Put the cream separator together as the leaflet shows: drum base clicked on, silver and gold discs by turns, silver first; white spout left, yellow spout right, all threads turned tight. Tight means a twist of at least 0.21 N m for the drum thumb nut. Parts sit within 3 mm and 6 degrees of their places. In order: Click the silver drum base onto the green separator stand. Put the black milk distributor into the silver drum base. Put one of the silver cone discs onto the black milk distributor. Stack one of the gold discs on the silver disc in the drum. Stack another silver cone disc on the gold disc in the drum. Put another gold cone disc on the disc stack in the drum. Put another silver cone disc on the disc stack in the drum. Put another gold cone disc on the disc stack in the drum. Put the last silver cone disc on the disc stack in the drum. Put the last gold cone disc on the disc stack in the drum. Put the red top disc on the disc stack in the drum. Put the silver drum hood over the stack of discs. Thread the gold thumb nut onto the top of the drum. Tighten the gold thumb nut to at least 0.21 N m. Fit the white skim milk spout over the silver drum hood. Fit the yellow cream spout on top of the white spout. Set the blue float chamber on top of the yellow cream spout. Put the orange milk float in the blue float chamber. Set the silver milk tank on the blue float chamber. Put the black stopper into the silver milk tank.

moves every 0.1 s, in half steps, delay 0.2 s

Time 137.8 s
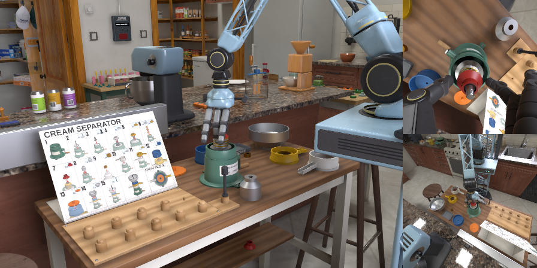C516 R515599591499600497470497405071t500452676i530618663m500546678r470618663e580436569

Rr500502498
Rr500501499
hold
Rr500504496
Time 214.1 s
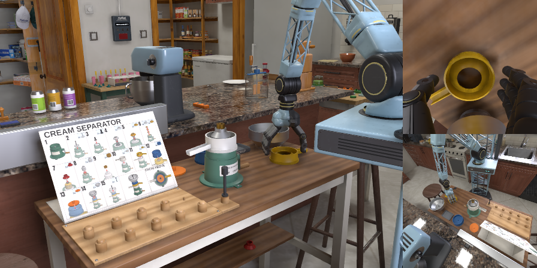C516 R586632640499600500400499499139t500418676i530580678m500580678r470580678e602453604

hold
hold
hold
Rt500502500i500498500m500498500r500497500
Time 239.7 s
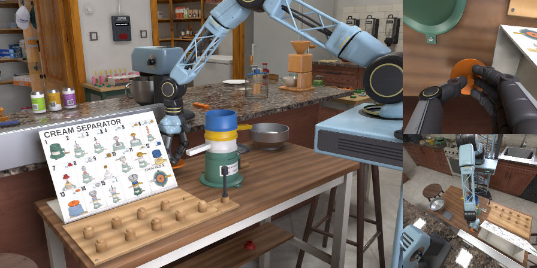C516 R468628612496600497422495438014t500482675i530513677m500519679r470513677e545473580

R500386500t500502499i500501500r500501500e535442474
R506390500t500501500m500495499
R517392494499504498500i500502501r500502501
R534398483500514500500t500501500
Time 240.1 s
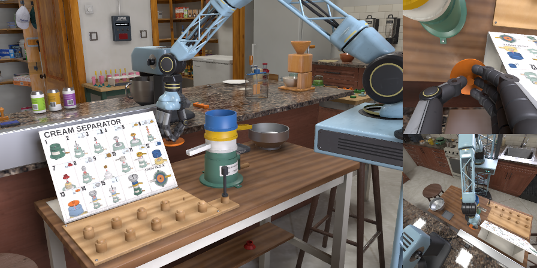C516 R468601612496600497422495438014t500482675i530512677m500519679r470512677e553460575

R551406475500524500500
R568416471497530499500m500496498
R578426468497532499500t500501500
R583442464499532498500m500497499r500501500
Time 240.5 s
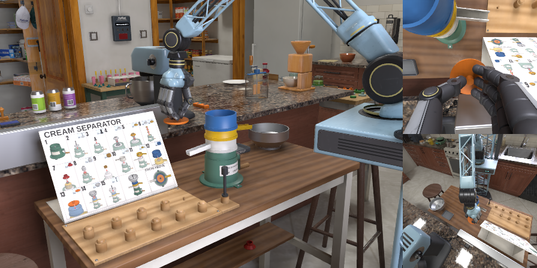C516 R473582610495600498418495443014t500481676i530514678m500518679r470514678e564446567

R582458462499536498500i500501500
R584474463499538498500t500501499
R587486464497538499500
R588494462497538499500
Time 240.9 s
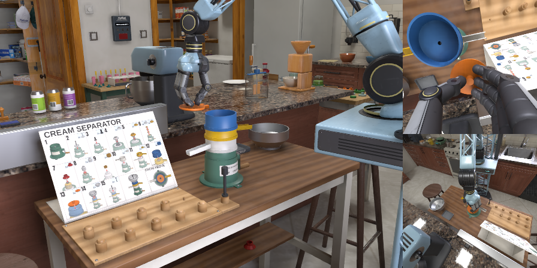C516 R490568603494600499407494464015t500480676i530514678m500518679r470514678e579432556

R583498464499536498500t500501500
R566508470499528498500t500504499i500499500m500496499r500499500
R541522483499516498500t500505498i500498499r500498499
R517526494499508498500
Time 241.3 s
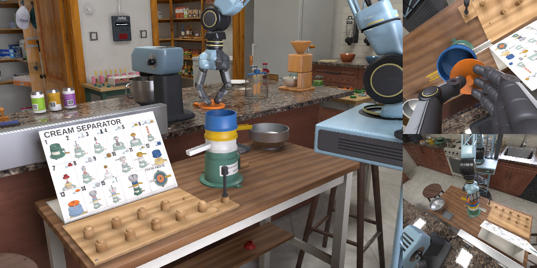C516 R508565595494600500401494491015t500480676i530515678m500518679r470515678e591424546

Rt500503499i500499500r500499500
hold
Rm500495498
hold
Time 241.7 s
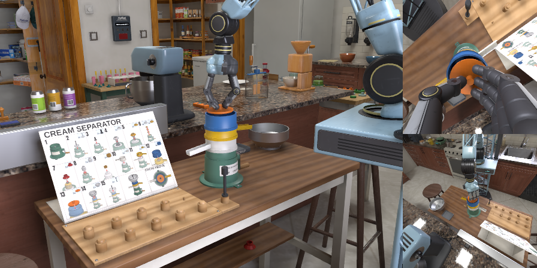C516 R515569592495600500400495503014t500481675i530513677m500519679r470513677e592423545

Rt500502500r500501500
Rt500501500i500501500m500496499
Rm500497499
hold
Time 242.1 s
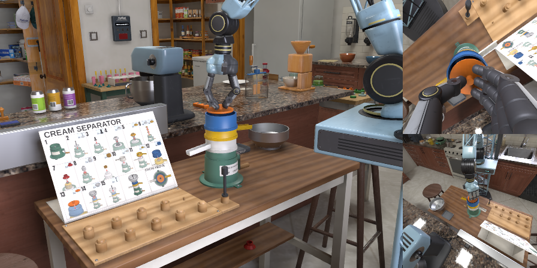C516 R515569592495600500400495503014t500481676i530513678m500518679r470514678e592423545

hold
R504512501t500501500
R506524500501500502500
R504530501
R502530499
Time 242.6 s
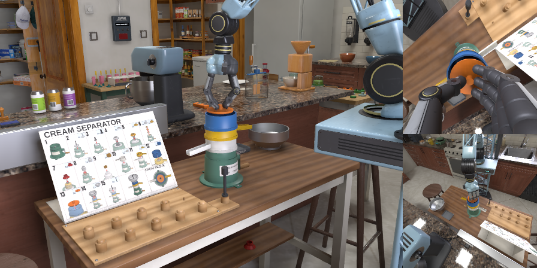C516 R515569592495600500400495503015t500480676i530514678m500518679r470514678e592423545

R500528500
R500522500
R500510500
hold
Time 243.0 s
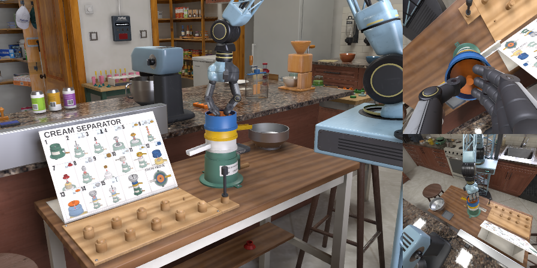C516 R516576592494600501400494503015t500480676i530514678m500518679r470514678e589425547

hold
Rt500501500m500499500
R500500500t500499500m500499500
Ri500501500m500501500r500501500
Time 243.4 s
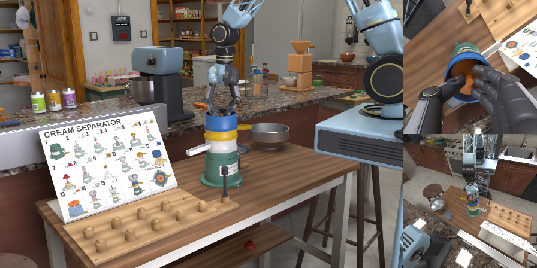C516 R516577592494600501400494503015t500480676i530514678m500518679r470514678e588425548

hold
Rt500499500i500502500m500502500r500502500
Rt500498500i500502500r500502500
Rt500495500i500506500m500505500r500506500
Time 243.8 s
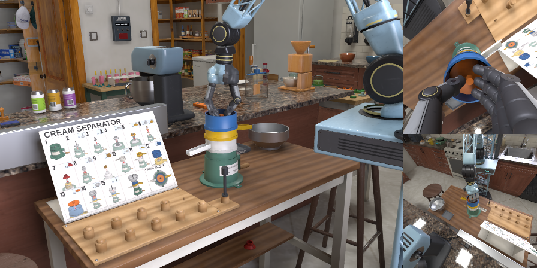C516 R516577592494600501400494503017t500479676i530515678m500519679r470515678e588425548

Ri500507500m500504499r500507500
Rt500497499
Rm500501499
hold
Rm500499500
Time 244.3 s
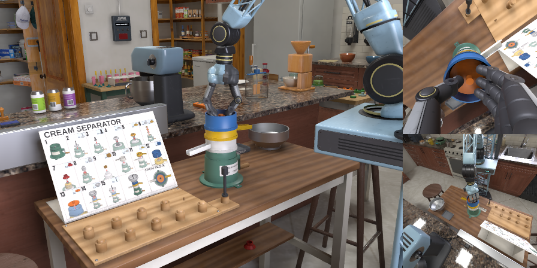C516 R516577592494600501400494503026t500474676i530521678m500523678r470522678e588425548

hold
Rt500501500
R500490500
R500470500
R511458517
R530460547
R546476575
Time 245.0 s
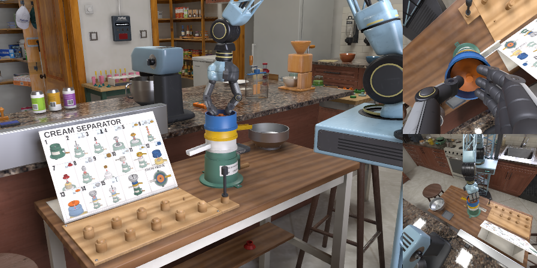C516 R516573592494600501400494503024t500475675i530523678m500523678r470523678e590424547

R555490587
R558506590499500498500
R555520588
R553532587
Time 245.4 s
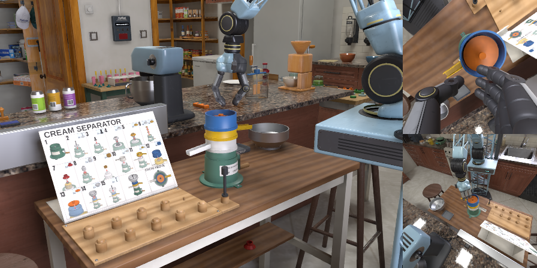C516 R524569605494600500400494503024t500475675i530523678m500523678r470523678e595423549

R551540583
R553542583e489524551
R553544583e489526553
R553546583502500499500e494528560
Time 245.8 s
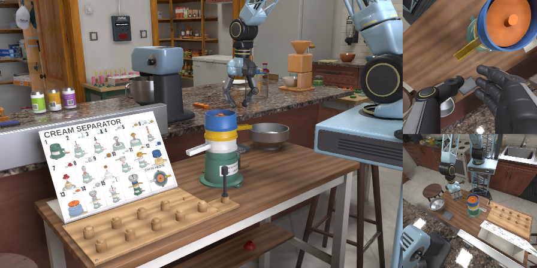C516 R537576625494600500400495503024t500475675i530523678m500523678r470523678e595426560

R553546583
R551544583502500499500
R551544582
R553544581
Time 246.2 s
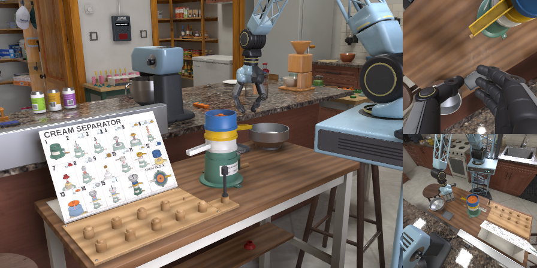C516 R548586643495600500400495503024t500475675i530523678m500523678r470523678e594432573

R553544583
R553544581
R551544582502500499500
R551544582
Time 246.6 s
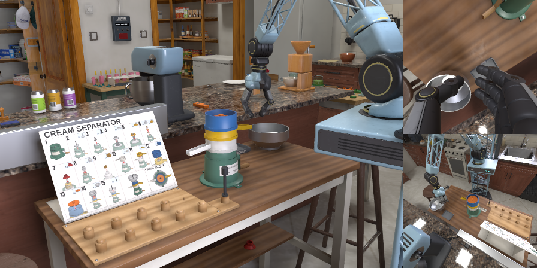C516 R559595660495600500400495502024t500475675i530523678m500523678r470523678e596440587

R551544582
R552544579
R549542578
R540536564502500499500
